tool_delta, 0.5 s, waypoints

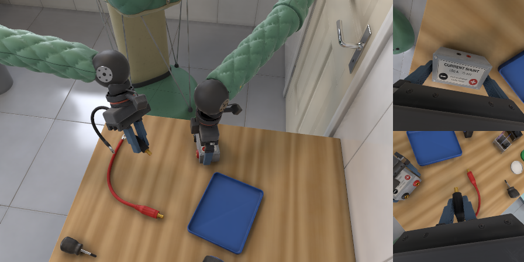R -149 702 471, 25 86 -45, -55 -25 -80, 21. L 18 814 548, -8 100 -1, 14 0 -99, 110. Camera 1639, 0 81 59, 100 0 0

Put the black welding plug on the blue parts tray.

R528494519500500500479 L524505428500500500501
